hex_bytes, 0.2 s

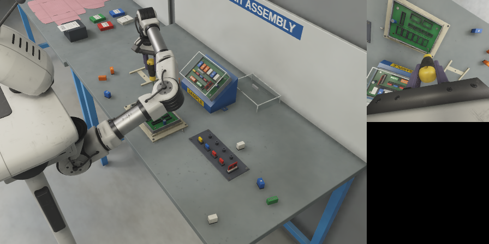R -142 852 1262, 1 100 0, -94 1 33, 31. Base. Camera 1044, -1 68 74, 100 1 0

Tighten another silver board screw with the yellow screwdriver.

8037E980080E80DD12CD3800800800
